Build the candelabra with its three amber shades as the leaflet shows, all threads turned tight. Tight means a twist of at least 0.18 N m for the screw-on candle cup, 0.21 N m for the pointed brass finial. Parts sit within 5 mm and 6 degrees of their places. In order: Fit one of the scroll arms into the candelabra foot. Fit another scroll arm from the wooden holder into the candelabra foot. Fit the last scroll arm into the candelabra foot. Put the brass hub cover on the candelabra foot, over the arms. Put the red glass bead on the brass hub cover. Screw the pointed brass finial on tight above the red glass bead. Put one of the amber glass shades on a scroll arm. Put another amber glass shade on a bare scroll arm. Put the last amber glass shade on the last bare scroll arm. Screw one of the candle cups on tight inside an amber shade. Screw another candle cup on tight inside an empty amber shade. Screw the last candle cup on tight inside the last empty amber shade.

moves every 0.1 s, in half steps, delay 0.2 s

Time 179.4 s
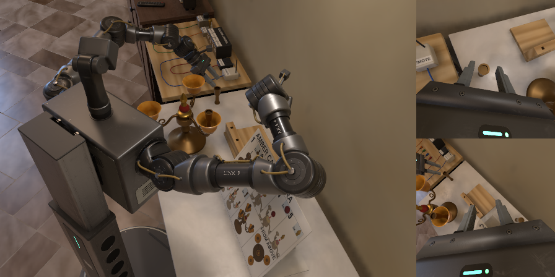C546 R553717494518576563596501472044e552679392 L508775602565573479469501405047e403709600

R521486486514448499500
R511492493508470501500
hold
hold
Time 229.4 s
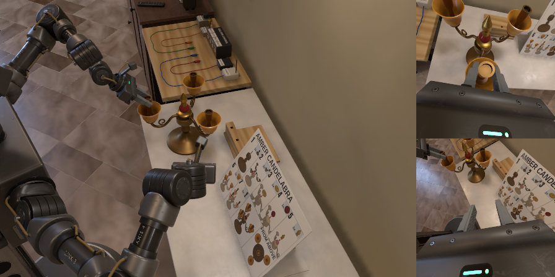C546 R491714427503567574600500495044e457694327 L444744532570571511515501401031e360682572

hold
hold
L500500500
L500494500
L500490500
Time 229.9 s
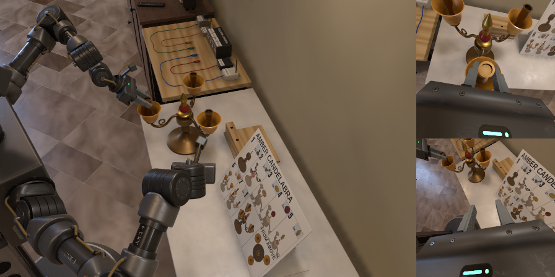C546 R490713427504567574600500495044e457694327 L444744532570570511515501401031e360683572

L500486500
hold
hold
hold
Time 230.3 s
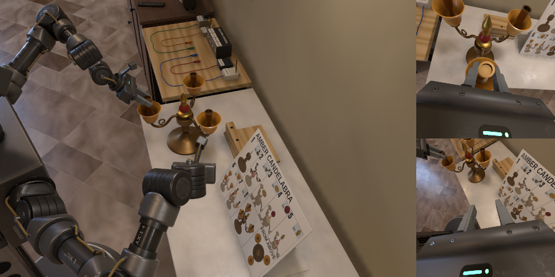C546 R491713427503567574600500495044e457694327 L444743532570571511515501401031e360682572

L498504500498500500500
L498508498
L498512498
L498512498
L498508500
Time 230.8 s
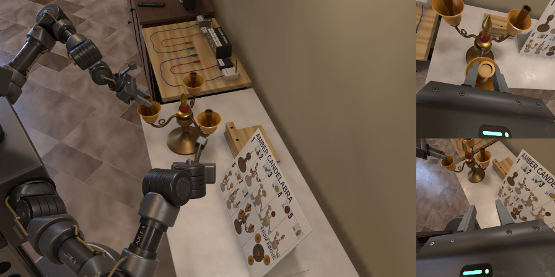C546 R491713427503567574600500495044e457694327 L444743532570571511515500401031e360682572

hold
L500500500
hold
hold
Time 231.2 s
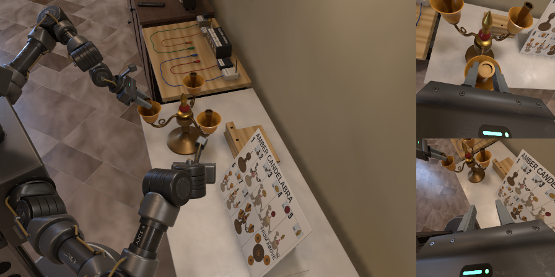C546 R491713427503567574600500495044e457694327 L444745532570571510515500401031e360684573

L500504500
L498508500500500500517
hold
hold
hold
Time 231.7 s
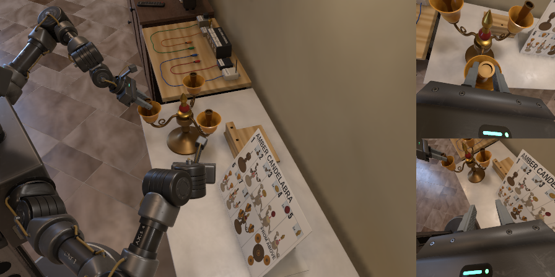C546 R491713427503567574600500495044e457694327 L444746532570571510515500401032e361684573

L500500500500498500500
L500500502499484506500e520474476
L500502502497466512500e543450448
L498500502494446518500e560412405
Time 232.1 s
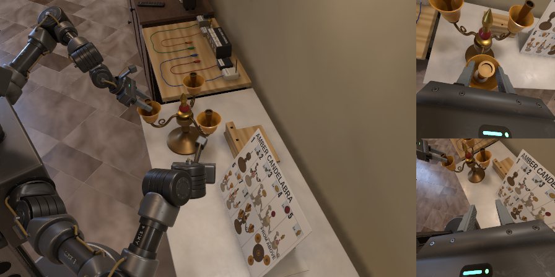C546 R491713427503567574600500495044e457694327 L444746532570571511515500401048e361684573

L496502502492430521500e563390372
L496500504488420521500e557392355
L494500503486418521500e549424366
L494500503482418516500e545460394
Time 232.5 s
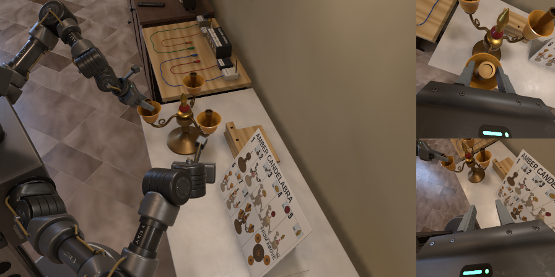C546 R491713428504567574600500495044e457694327 L443747532558577525541499409048e371669556

L494502503481418514500e540486418
L494502501479418512500e536500437
L494502499477418508500e531506449
L496500498478420504500e528512465
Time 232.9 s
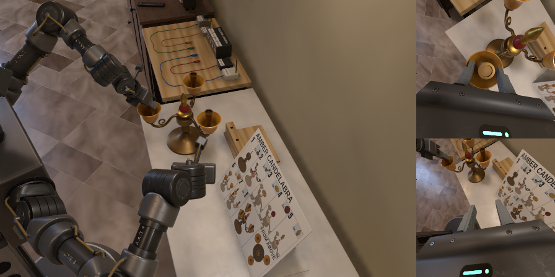C546 R491713427504567574600500495044e457694327 L442747533524588542588499452048e380659533

L496500498478420502500
L496502498478420498500e519518492
L496504498478422496500
L498500498481420492500e503510510
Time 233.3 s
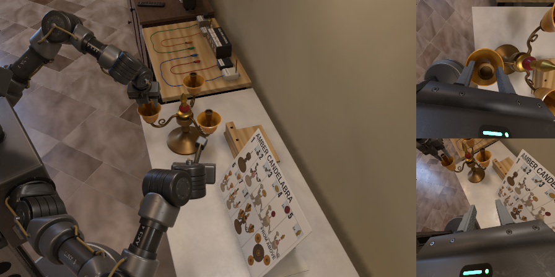C546 R491714427504567574600500495044e457694327 L442747532501594535600499500048e386661526

L498500498483420490500
L498500500485420488500e491508533
L498500500487420489500e484506541
L500500500489420487500
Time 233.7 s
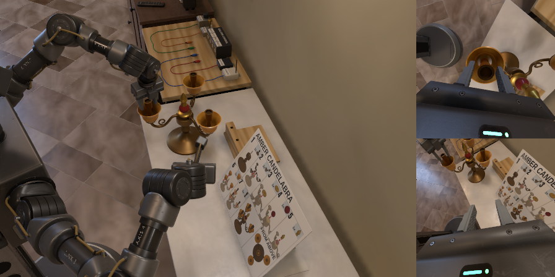C546 R491714427503567574600500495044e457694327 L441747532489598517584500554048e387664528

L500500498491420485500e479510552
L500502498495420485500e476504544
L502500498497422488500
L502498498499436492500
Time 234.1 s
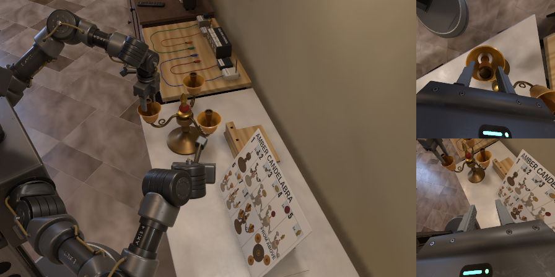C546 R491713427503567574600500495044e457694327 L441748532493600502536500593048e384666537

L500500500499452494500
L500500500500472496500
hold
hold
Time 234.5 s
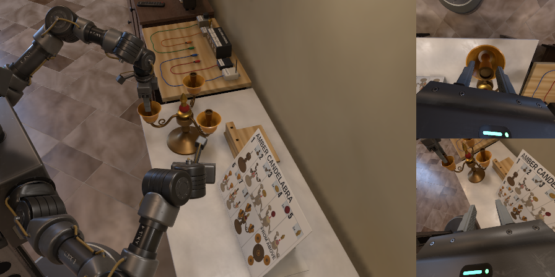C546 R491713427503567574600500495044e457694327 L442748531500600500491500600048e381668544

hold
hold
L500502500500500502460
L500502500500500502460
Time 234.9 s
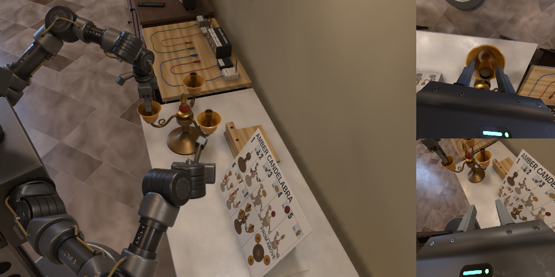C546 R491713427503567574600500495044e457694327 L442747531501600500486500599048e380668544

L500500498500500502460
L500498500500500500460
L500498500500500500469
hold
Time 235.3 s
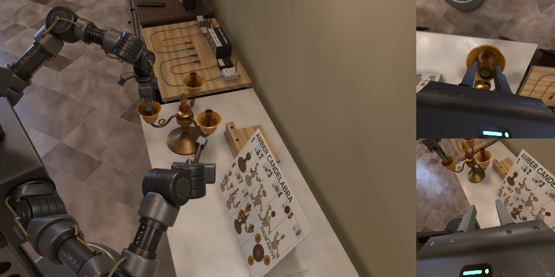C546 R491713427503567574600500495044e457694327 L442748531499600500486500599032e381668543

hold
L500500500
L500502500500508500500
L500502500500546500500e497486492
L500502500500590500500
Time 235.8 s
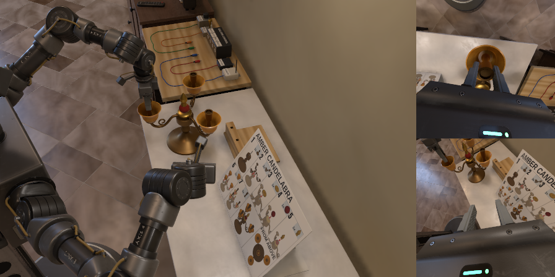C546 R491713427503567574600500495044e457694327 L442748531499600500486500599031e381668543

L500502500500614500500
L500502500500618500500
L500502500500618500500e492476481
L500502500500618500500
